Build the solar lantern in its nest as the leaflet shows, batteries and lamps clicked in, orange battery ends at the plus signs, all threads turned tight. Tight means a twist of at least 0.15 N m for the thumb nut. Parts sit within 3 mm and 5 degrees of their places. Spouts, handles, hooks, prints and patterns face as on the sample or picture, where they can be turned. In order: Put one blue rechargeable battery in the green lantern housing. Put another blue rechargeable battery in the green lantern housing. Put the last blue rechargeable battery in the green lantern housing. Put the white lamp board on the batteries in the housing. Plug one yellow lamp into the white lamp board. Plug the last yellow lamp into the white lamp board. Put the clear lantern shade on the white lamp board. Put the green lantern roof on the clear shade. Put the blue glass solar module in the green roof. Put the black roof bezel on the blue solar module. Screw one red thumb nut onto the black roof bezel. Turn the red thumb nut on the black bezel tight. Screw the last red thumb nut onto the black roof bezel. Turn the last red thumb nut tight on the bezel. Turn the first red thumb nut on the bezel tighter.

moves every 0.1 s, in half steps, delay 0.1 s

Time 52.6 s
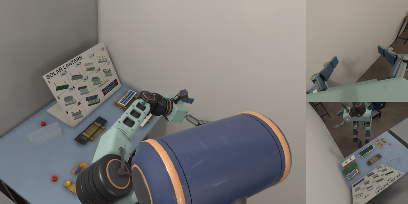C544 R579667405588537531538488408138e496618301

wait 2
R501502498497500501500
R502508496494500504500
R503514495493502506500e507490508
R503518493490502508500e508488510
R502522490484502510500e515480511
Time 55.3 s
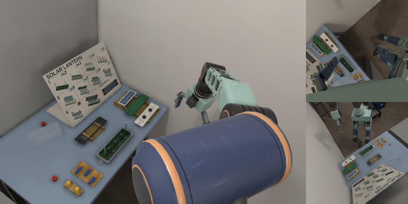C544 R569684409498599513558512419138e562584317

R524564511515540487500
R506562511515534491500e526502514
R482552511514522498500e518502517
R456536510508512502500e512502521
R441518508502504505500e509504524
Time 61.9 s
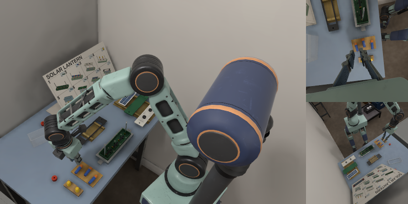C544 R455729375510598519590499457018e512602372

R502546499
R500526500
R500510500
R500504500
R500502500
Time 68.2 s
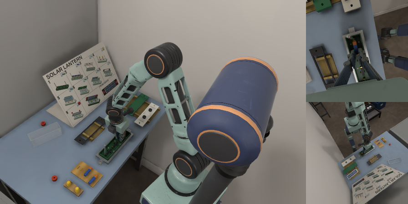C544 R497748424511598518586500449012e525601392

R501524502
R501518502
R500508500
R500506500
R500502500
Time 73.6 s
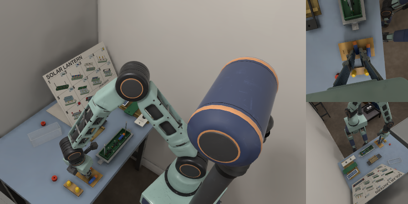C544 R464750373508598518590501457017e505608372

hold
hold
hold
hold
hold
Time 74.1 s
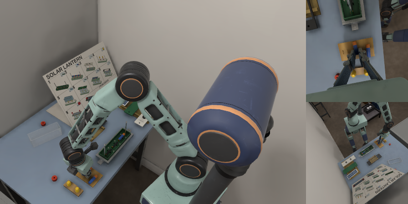C544 R464750373509598518590500456013e505608372

hold
hold
hold
hold
R500500500
R500490500
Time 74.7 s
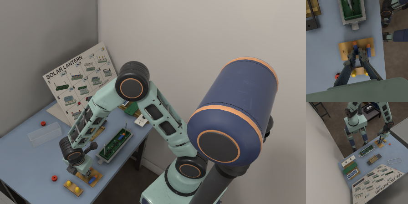C544 R464750373508598518590500457012e505608372

R501478502
R500454504
R501434513
R498424533500502500500
R496432558500504500500
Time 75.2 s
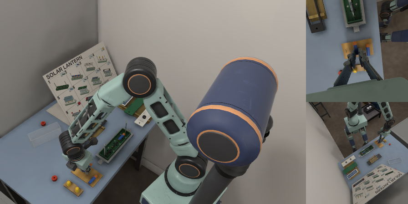C544 R464741374508598518590501457012e511603373

R496456581499504498500
R500480595499504498500
R516496595500506500500
R534498591
R558500575501504502500
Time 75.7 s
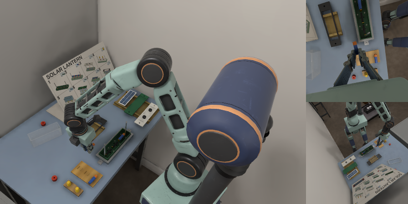C544 R466731398509598517588500452012e522599382

R575500561502504499500
R584502546502504499500
R583506535
R567516524500502500500
R544526516499502498500
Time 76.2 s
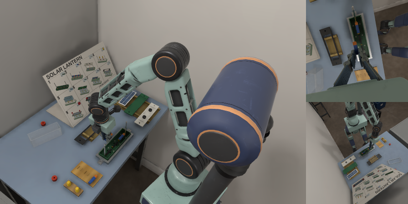C544 R486732411509598517587501450012e532594383

R521538509
R506544503
R500536500
R500520500
R500508500
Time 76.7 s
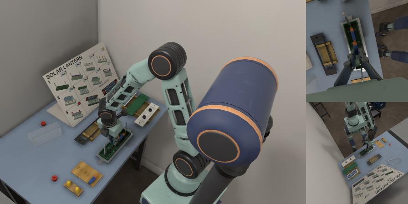C544 R490741413510598517586500449012e527598387

hold
hold
R500500500
hold
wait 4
R500510500
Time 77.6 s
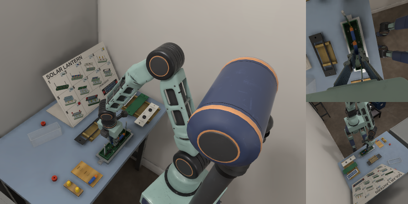C544 R490742413510598517586500449012e527598387

R500518500
R500522500503500501500
R500520500
R500522500
R501522502
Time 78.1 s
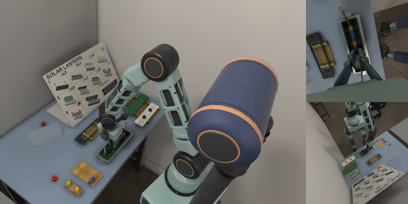C544 R490747413510598518586501449012e522601388

R500520500
R500522500
R500516500
R500508500
R500506500
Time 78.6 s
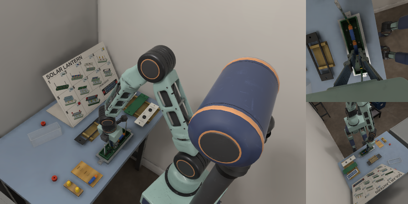C544 R490749413510598519586501449012e521602388

R500504500
R499502498
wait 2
R500502500498500501510
R500502500498500501506
hold
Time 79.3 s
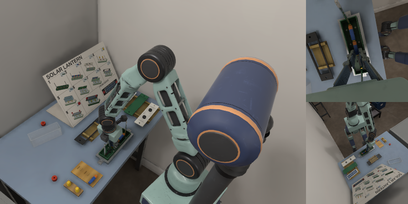C544 R490749413510598518586501449020e521602388

R500500500500500500497
hold
hold
R500494500
R500486500
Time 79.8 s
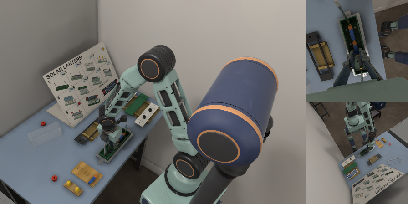C544 R490749413510598518586501449017e521602388

R502466499
R500444496498500501500
R503428485497502502500
R506424466495502503500
R508438442493502504500
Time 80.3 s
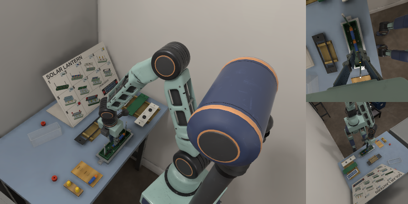C544 R491736411509598517586501449017e530596384

R510464418490502503500
R501486407489502504500
R488498403489502504500
R469502407489502504500
R450504413489502504500
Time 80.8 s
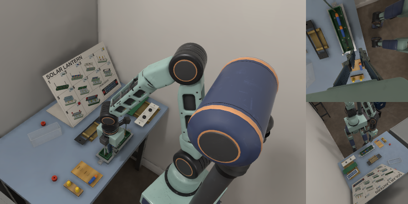C544 R490728388504600509585501447017e540589374

R442514427491502505500
R442532439491502505500
R456544456491502505500
R475550477
R491540492497500502500
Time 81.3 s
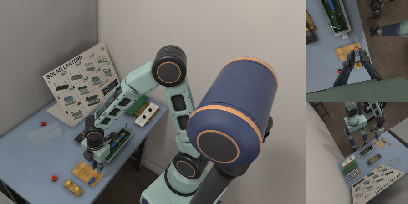C544 R477736372501600502584500446017e529593375

R497524499
R500512500
R502506499
R500504500
hold
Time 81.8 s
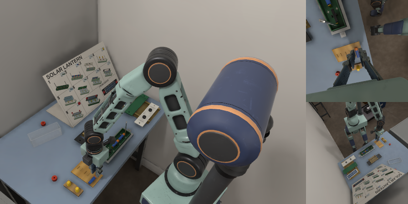C544 R476741371500600500584500446017e523597377

hold
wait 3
R498510501
R497524502
R497534502
R501538502498500501500
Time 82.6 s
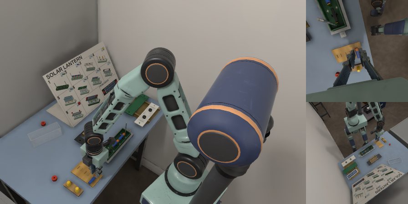C544 R476743371500600500584500446017e521598378

R500530500
R500520500
hold
R500502500
hold
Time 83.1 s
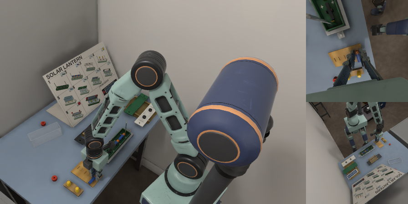C544 R476750372500600500584500446017e515602379

hold
R500500500500500500483
hold
hold
hold
hold
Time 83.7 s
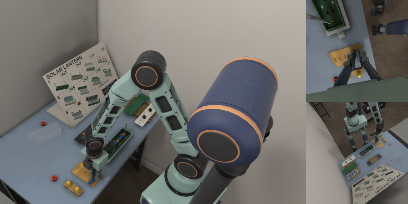C544 R476750372500600500584500446012e515602379

hold
hold
hold
R502494499
R502484499
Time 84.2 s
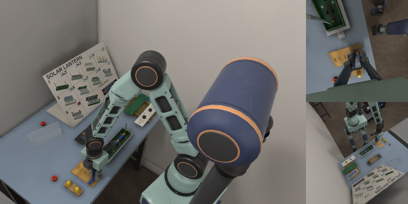C544 R476750372500600500584500446012e515602379

R504464502
R508440507
R523428516
R548430530
R566448542499498498500
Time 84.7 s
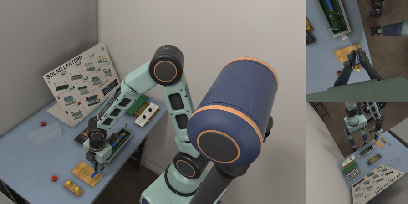C544 R481735375499600500584500446012e532593377

R579468553
R582488559499498498500
R578498566
R557500574500498500500
R522500578
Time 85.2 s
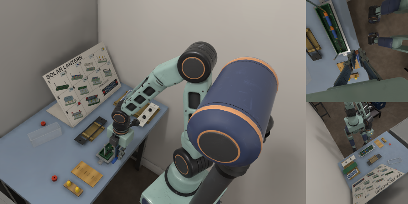C544 R501731392499600499585500448012e548588376

R483500579502498499500
R450504573
R438510561502498499500
R447518544
R468530528
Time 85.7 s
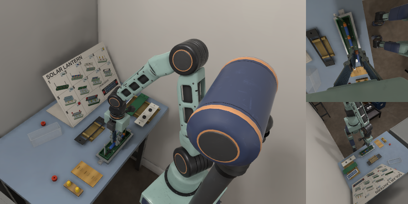C544 R492732408500600498586499449012e543592387

R485544511
R497542502
R499528498
R500516500
hold
